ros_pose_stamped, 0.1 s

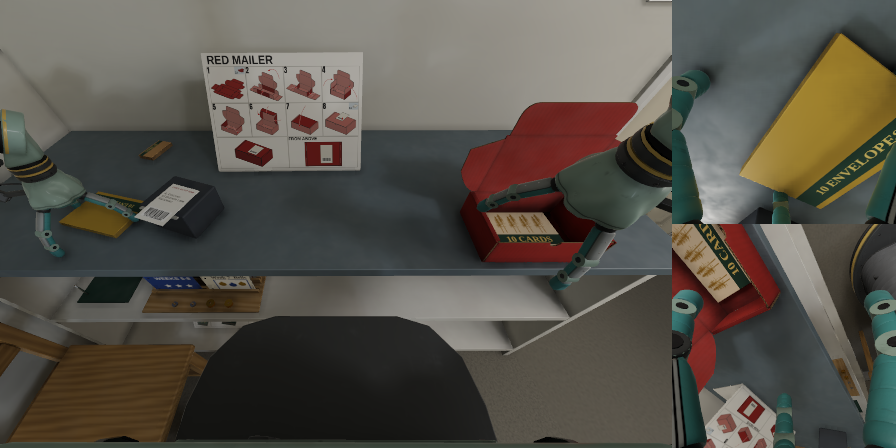R 353 -309 975, 26 0 -97, -48 86 -13, 142, tips 0 -82 147, 71 41 147, -71 41 147. L 498 590 807, -7 2 -100, 69 73 -4, 142, tips 0 98 136, 66 -38 146, -85 -54 134. Base. Head 0 49. Camera 102 0 1271, 66 0 -75, 0 -100 0
right_pose: {position: {x: 0.3533, y: -0.3089, z: 0.9750}, orientation: {x: -0.258, y: 0.957, z: -0.036, w: 0.126}}
right_gripper: {position: 0.1421}
right_thumb: {thumb_x: 0.0000, thumb_y: -0.0822, thumb_z: 0.1467}
right_index: {index_x: 0.0709, index_y: 0.0413, index_z: 0.1471}
right_middle: {middle_x: -0.0707, middle_y: 0.0413, middle_z: 0.1469}
left_pose: {position: {x: 0.4979, y: 0.5896, z: 0.8066}, orientation: {x: -0.370, y: -0.928, z: 0.005, w: 0.035}}
left_gripper: {position: 0.1421}
left_thumb: {thumb_x: 0.0000, thumb_y: 0.0976, thumb_z: 0.1361}
left_index: {index_x: 0.0661, index_y: -0.0384, index_z: 0.1461}
left_middle: {middle_x: -0.0852, middle_y: -0.0541, middle_z: 0.1345}
base: {forward: 0.0000, left: 0.0000, turn_left: 0.000}
head: {pan: 0.001, tilt: 0.849}

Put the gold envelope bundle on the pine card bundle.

right_pose: {position: {x: 0.3536, y: -0.3085, z: 0.9750}, orientation: {x: -0.258, y: 0.957, z: -0.036, w: 0.126}}
right_thumb: {thumb_x: 0.0000, thumb_y: -0.0828, thumb_z: 0.1463}
right_index: {index_x: 0.0713, index_y: 0.0416, index_z: 0.1467}
right_middle: {middle_x: -0.0706, middle_y: 0.0410, middle_z: 0.1471}
left_pose: {position: {x: 0.4978, y: 0.5897, z: 0.8050}, orientation: {x: -0.371, y: -0.928, z: 0.007, w: 0.036}}
left_thumb: {thumb_x: 0.0000, thumb_y: 0.0790, thumb_z: 0.1448}
left_index: {index_x: 0.0553, index_y: -0.0320, index_z: 0.1501}
left_middle: {middle_x: -0.0673, middle_y: -0.0360, middle_z: 0.1455}
